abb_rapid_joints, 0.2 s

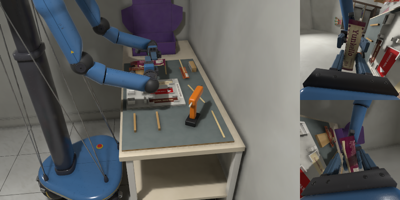R joints -3 7 63 91 -86 -19, 451 29 177, 1 100 -1, 0 1 100, 61. L joints 7 15 53 87 -96 -22, 486 41 179, 0 -100 -1, 0 1 -100, 37. Torso joints 770. Base. Camera 392 -1207 772, 4 83 -55, 100 -8 -4
T_ROB_R: MoveAbsJ [-3.3,7.3,63.2,90.9,-86.4,-19.5], vmax, fine, tool0;
T_ROB_R: g_MoveTo 61.0;
T_ROB_L: MoveAbsJ [6.8,15.0,53.0,87.0,-96.4,-22.3], vmax, fine, tool0;
T_ROB_L: g_MoveTo 37.1;
Set_torso [770.4];
Set_base [0.0,0.0,0.0];

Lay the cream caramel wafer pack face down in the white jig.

T_ROB_R: MoveAbsJ [-3.3,7.3,63.2,90.9,-86.5,-19.3], vmax, fine, tool0;
T_ROB_R: g_MoveTo 35.0;
T_ROB_L: MoveAbsJ [6.8,15.0,52.9,87.0,-96.4,-22.3], vmax, fine, tool0;
T_ROB_L: g_MoveTo 35.0;
Set_base [-0.1,0.1,0.0];
